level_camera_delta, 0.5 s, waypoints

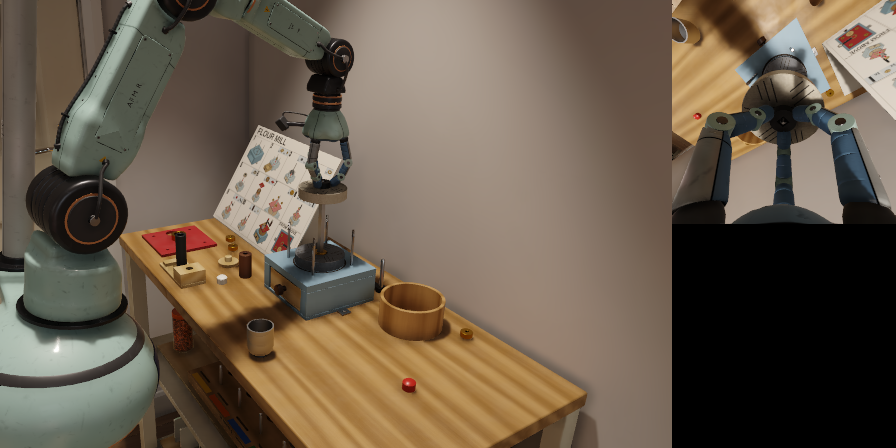R -8 370 1216, 0 100 -1, 49 1 87, 25, tips 0 -21 146, 17 10 146, -18 10 146. Base. Camera 641, 2 36 93, 100 -5 0

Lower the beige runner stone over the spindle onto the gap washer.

R500560500500512500485t500523488i471483480m529484481 B500500500
